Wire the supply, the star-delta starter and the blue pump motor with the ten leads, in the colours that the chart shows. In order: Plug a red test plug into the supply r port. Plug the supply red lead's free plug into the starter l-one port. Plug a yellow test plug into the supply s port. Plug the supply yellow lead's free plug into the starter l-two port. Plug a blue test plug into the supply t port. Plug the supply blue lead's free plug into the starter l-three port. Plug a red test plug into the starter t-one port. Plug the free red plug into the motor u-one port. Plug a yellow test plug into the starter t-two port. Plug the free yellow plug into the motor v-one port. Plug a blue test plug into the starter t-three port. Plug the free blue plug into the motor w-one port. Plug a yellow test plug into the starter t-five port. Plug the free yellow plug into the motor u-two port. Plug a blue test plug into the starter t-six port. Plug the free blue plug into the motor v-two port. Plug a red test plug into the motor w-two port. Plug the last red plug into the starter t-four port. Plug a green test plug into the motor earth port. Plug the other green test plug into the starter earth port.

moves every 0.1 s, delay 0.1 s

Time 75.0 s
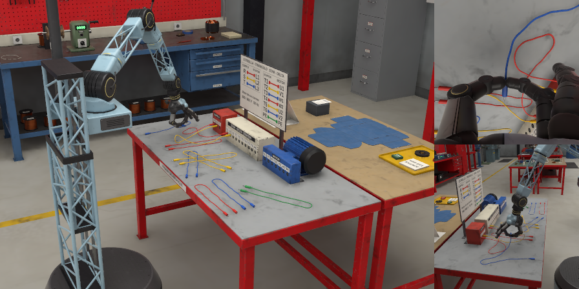C522 R452779999517597515569477569000t500486658i530599674m500507660r470598674e407613967

R525499495503472501500e552501471
R524499496503472501500i500499501r500498501e554504468
R525499496503473501500e555508466
R526499496503473501500e553512465
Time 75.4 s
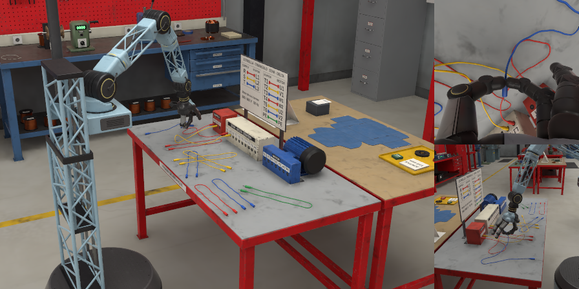C522 R462779999509597524534474590000t500486658i530596675m500507660r470596676e428614956

R526500496503473502500e550516465
R526502497503472502500e549521465
R529503498503471503500e550529464
R531505500503471503500
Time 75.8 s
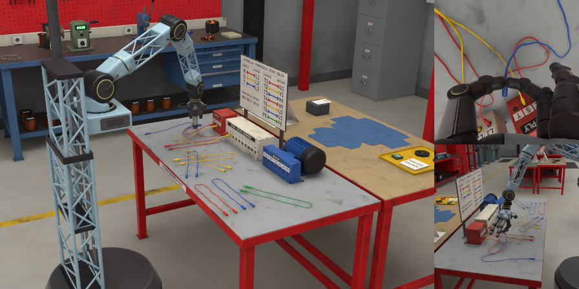C522 R472779999497596529495471595000t500486658i530595676m500507660r470595676e448620942

R535511505503475503500
R537519512502480502500
R532520513501487502500
R523515510501494501500
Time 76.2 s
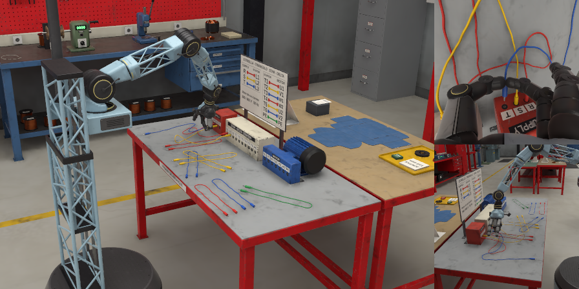C522 R487783999483594528460467586000t500486658i530595676m500507660r470595676e465639932

R513506505
R504501502
hold
hold
